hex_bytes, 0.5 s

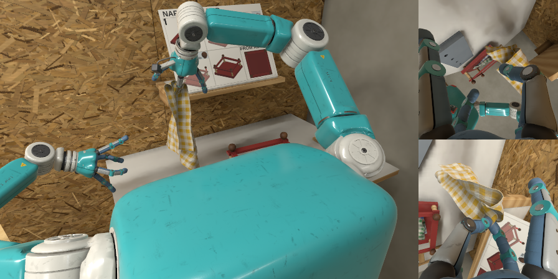R -97 229 759, -26 82 52, 14 -50 86, 0, tips 0 0 121, 75 0 122, 0 8 123, -77 0 121. L -289 448 664, 82 41 39, -44 2 90, 46, tips 0 30 123, 90 0 114, 0 -30 123, -92 0 112. Base. Camera 603, -2 49 87, 100 4 0

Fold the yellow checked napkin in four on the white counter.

800800800800800800FFF800800800800800800800800800800800800800800800800800800A24800800800800800800800800800800800800800800800
